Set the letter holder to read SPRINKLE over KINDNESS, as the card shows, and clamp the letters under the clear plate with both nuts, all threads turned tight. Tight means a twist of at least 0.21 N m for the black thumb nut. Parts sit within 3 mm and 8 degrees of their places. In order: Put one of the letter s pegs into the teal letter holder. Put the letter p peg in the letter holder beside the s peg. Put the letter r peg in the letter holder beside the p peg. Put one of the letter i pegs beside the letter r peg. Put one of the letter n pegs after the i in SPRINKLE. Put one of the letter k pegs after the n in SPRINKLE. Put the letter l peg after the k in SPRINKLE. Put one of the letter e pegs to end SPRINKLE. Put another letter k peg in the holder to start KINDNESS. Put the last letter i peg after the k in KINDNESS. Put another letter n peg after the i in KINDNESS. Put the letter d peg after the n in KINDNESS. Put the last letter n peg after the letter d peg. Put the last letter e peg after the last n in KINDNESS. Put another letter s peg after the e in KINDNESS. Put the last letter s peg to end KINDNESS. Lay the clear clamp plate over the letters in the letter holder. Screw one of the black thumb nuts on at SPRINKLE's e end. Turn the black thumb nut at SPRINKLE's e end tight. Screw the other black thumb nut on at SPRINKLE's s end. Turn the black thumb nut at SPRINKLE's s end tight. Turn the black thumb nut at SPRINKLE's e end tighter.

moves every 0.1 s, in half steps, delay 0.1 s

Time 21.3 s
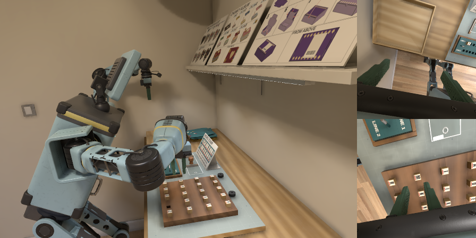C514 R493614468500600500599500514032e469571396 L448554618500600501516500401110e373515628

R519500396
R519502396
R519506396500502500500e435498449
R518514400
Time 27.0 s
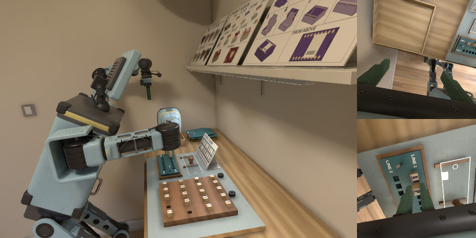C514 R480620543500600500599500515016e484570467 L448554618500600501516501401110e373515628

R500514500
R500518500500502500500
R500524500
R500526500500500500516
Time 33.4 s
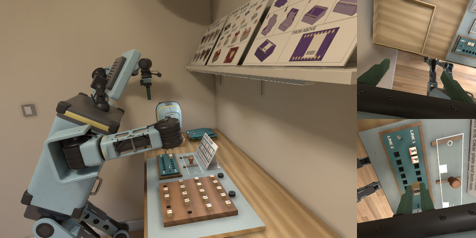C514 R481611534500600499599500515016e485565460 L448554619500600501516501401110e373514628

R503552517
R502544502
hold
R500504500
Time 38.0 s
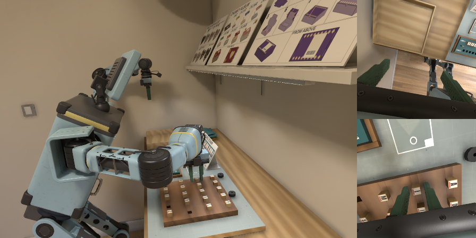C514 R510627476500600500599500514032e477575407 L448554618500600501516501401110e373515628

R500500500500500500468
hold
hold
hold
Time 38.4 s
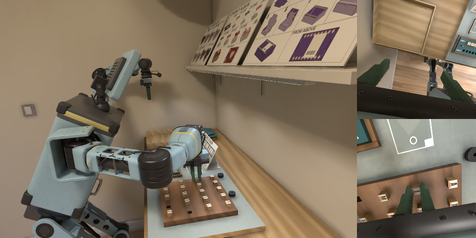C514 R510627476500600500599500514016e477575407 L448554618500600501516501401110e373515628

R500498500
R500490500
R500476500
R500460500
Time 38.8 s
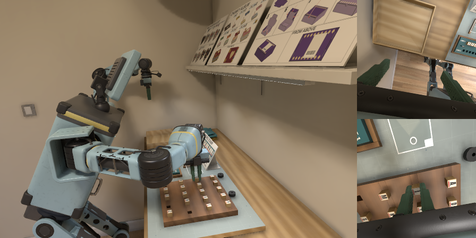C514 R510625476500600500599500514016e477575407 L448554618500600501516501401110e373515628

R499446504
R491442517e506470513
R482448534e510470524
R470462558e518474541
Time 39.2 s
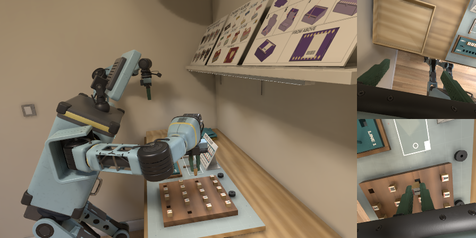C514 R508612480500600500599500514016e478569410 L448554618500600501516501401110e373515628

R461478577
R456490586
R456496586500498500500
R458500586
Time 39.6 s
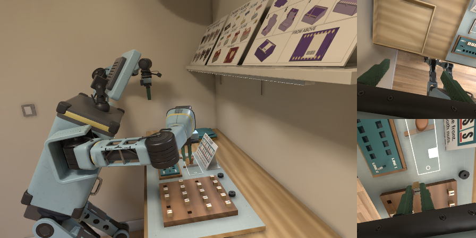C514 R499609498500600499599500514016e483566424 L448554618500600501516501401110e373514628

R458500586e516492576
R456500586e512490577
R456500586e508490578
R456502586502498500500e504492578
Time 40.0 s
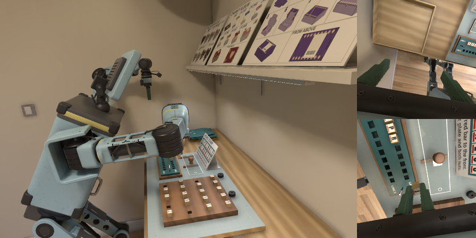C514 R490609517500600500599500515016e486564441 L448554618500600501516501401110e373514628

R458506582
R467518568
R476532547
R486546524
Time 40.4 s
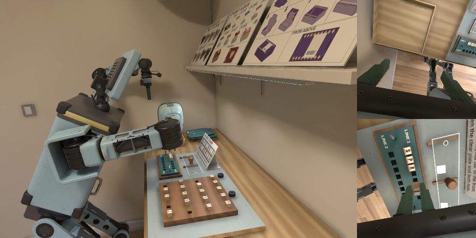C514 R483612531500600500599500515016e486564453 L448554618500600501516501401110e373514628

R495550507
R500532500
R500510498
hold
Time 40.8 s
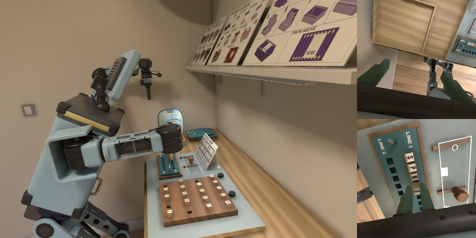C514 R482620533500600500599500515016e486570456 L448554618500600501516501401110e373515628

R500500500
hold
R500504500500502500500
R500508500500504500500
R500510500
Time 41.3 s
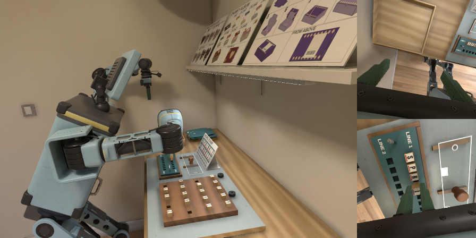C514 R482621533500600500599500514016e486570456 L448554618500600501516501401110e373515628

R500510500500502500500
R500514500
R500518500
R500520500
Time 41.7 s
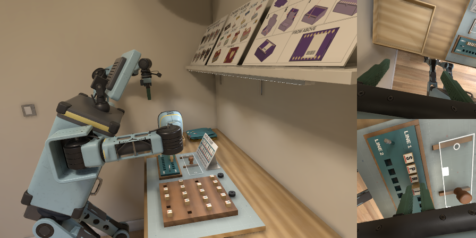C514 R482624533500600500599500513016e486572456 L448554618500600501516501401110e373515628

R500518500500500500516
R500510500
hold
hold
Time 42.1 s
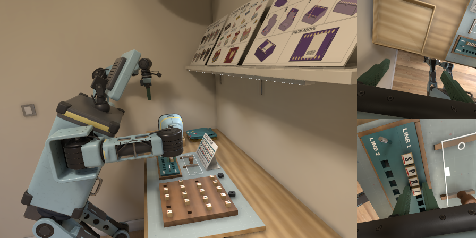C514 R482627533500600500599500513032e486573456 L448554618500600501516501401110e373515628

R500498500
R500488500
R500474500e500482502
R500460500e498468500
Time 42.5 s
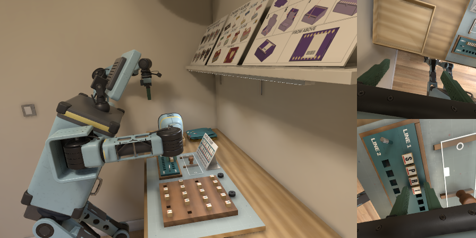C514 R482624533500600500599500513032e486572456 L448554618500600501516501401110e373515628

R501452496e498470498
R506458477
R510474453
R513484429
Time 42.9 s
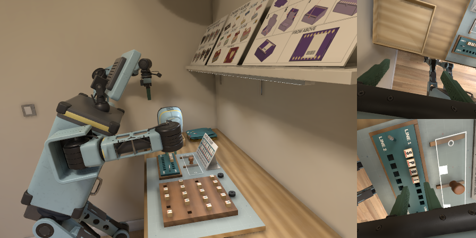C514 R483615528500600500599500513032e486567451 L448554619500600501516501401110e373515628

R517494409
R518498404e493502404
R518500402e487498407
R518500402
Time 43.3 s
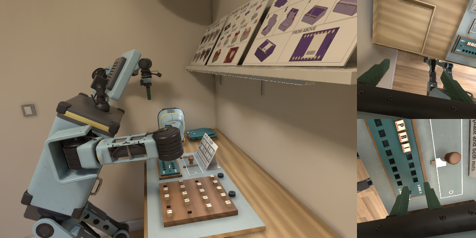C514 R486614507500600501599500513032e485567430 L448554618500600501516501401110e373515628

R518500404
R518498404
R518500402
R518504402e457504414
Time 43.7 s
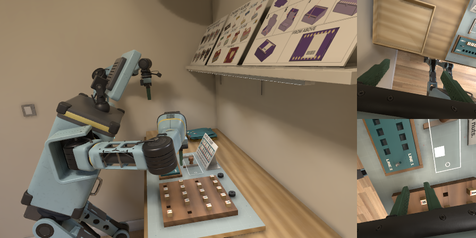C514 R490614488500600501599500513032e480569415 L448554618500600501516500401110e373515628

R518508404e454504422
R519514410e451508425
R515522417
R511526443
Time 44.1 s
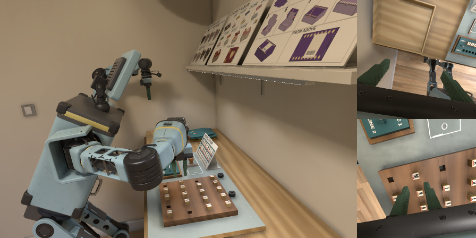C514 R494617465500600501599500513032e467571393 L448554618500600501516501401110e373515628

R505528470
R502518490
hold
hold
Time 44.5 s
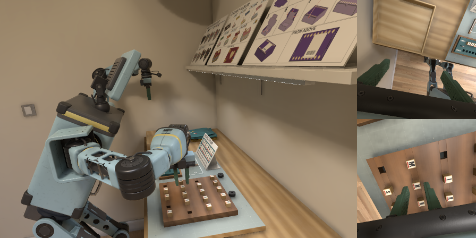C514 R495621461500600500599500513032e465573390 L448554618500600501516501401110e373515628

R500514500
R502526500
R502526500
R500520500
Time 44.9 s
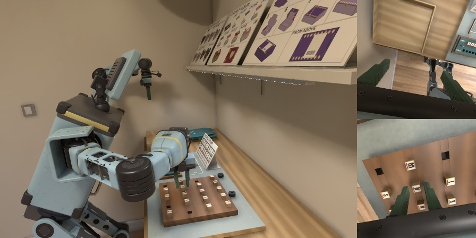C514 R495625461500600500599500513032e465575390 L448554618500600501516501401110e373515628

hold
R500504500
hold
R500500500500500500468
hold
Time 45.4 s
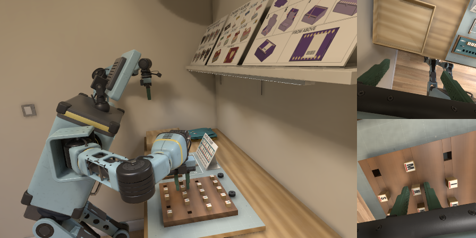C514 R495627461500600500599500513032e465575390 L448554618500600501516501401110e373515628

hold
hold
R500494500
R500484500
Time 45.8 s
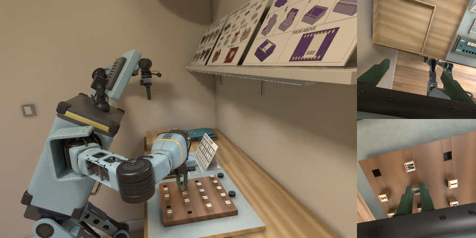C514 R495627461500600500599500513016e465575390 L448554618500600501516501401110e373515628

R500468500
R500452500
R498442512
R495442532e520466526
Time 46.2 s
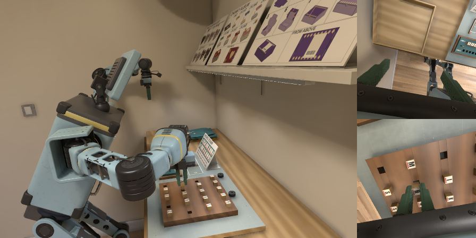C514 R495618461500600500599500513016e466572391 L448554618500600501516501401110e373515628

R491454557
R485470581
R482486596500498500500
R482494600
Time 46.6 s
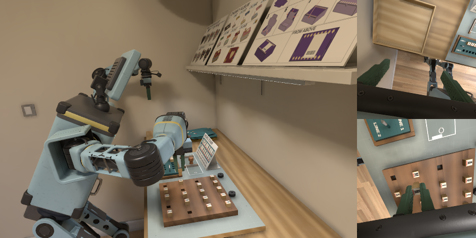C514 R492610476500600500599500513016e475567405 L448554618500600501516501401110e373514628

R480500600e541488586
R480500600500498500500
R482500598
R482500598
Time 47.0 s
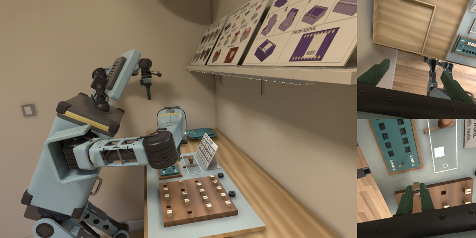C514 R488609498500600499599500515016e483565425 L448554618500600501516501401110e373514628

R480502600
R480504600e511490597
R484512589
R487524569
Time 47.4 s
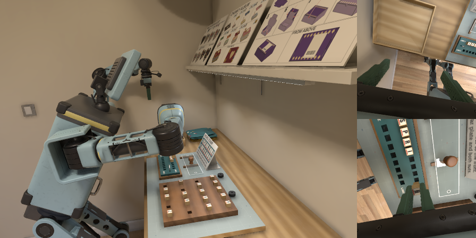C514 R484610517500600499599500515016e486564442 L448554618500600501516501401110e373514628

R491540541502498500500
R497550516
R500544502
R500522500
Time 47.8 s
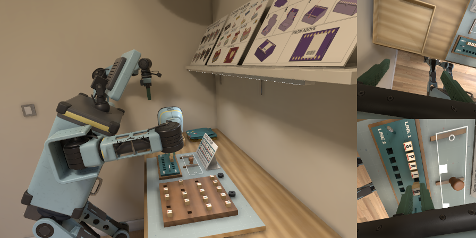C514 R483618528500600500599500516016e486568451 L448554618500600501516501401110e373514628

hold
hold
hold
R500502498500504500500
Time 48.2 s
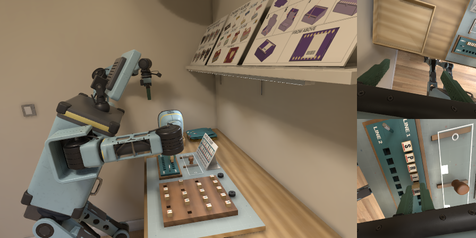C514 R483620528500600500599500516016e486569451 L448554618500600501516501401110e373514628

R500504500500506500500
R500508500
R498510500
R498516500
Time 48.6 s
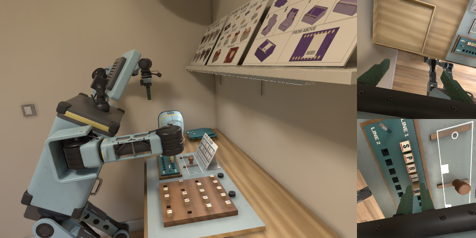C514 R483622528500600500599500513016e487570451 L448554618500600501516501401110e373515628

R500518500
R500520500
R500518500500500500516
hold
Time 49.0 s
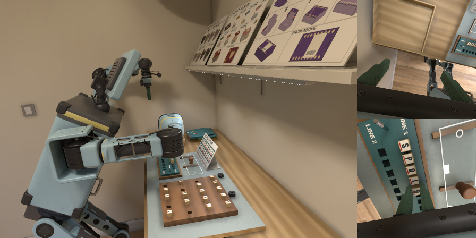C514 R482626527500600500599500513017e487573451 L448554618500600501516501401110e373515628

R500502500
hold
R500498500
R500488500
R500474500e500480500
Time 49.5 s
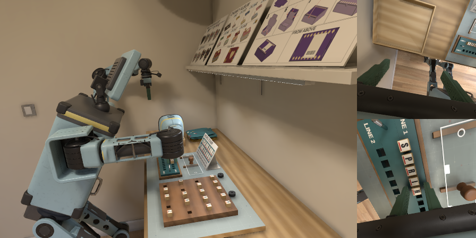C514 R482626527500600500599500513032e487572451 L448554618500600501516501401110e373515628

R500460500e498468498
R503452496e498474498
R512458474e500482478
R523474447e500490451
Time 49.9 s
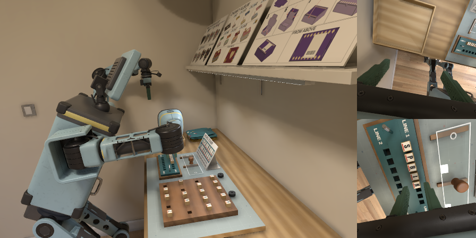C514 R483617527500600500599500513032e486567449 L448554618500600501516501401110e373515628

R533484422e496490422
R540494405
R541500399
R543500399
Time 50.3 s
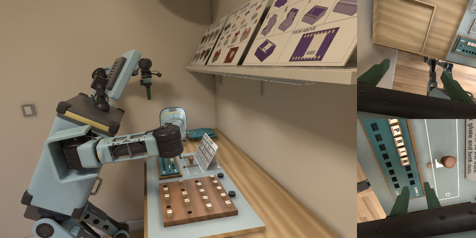C514 R490614508500600500599500513032e485567430 L448554618500600501516501401110e373515628

R543500399
R543500399e470502412
R543500398e466500420
R543500398e463502425
